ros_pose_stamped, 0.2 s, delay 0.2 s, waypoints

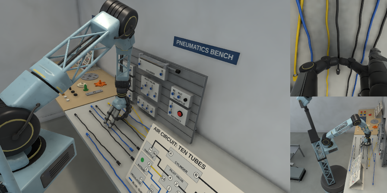R 710 -42 30, -3 2 -100, -84 54 4, 0, tips 0 -11 160, 30 103 173, 0 9 161, -30 102 173. Base. Camera -202 -471 769, 84 25 -49, 31 -95 5
pose: {position: {x: 0.7104, y: -0.0415, z: 0.0301}, orientation: {x: 0.478, y: -0.878, z: -0.015, w: 0.009}}
gripper: {position: 0.0000}
thumb: {thumb_x: 0.0000, thumb_y: -0.0107, thumb_z: 0.1597}
index: {index_x: 0.0303, index_y: 0.1029, index_z: 0.1735}
middle: {middle_x: 0.0000, middle_y: 0.0092, middle_z: 0.1612}
ring: {ring_x: -0.0303, ring_y: 0.1022, ring_z: 0.1732}
base: {forward: 0.0000, left: 0.0000, turn_left: 0.000}

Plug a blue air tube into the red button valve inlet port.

pose: {position: {x: 0.7617, y: 0.0424, z: 0.0201}, orientation: {x: 0.474, y: -0.880, z: -0.016, w: 0.009}}
gripper: {position: 0.0003}
thumb: {thumb_x: 0.0000, thumb_y: 0.0078, thumb_z: 0.1459}
index: {index_x: 0.0303, index_y: 0.1090, index_z: 0.1692}
middle: {middle_x: 0.0000, middle_y: -0.0184, middle_z: 0.1408}
ring: {ring_x: -0.0303, ring_y: 0.0977, ring_z: 0.1755}
base: {forward: 0.0007, left: 0.0000, turn_left: 0.000}
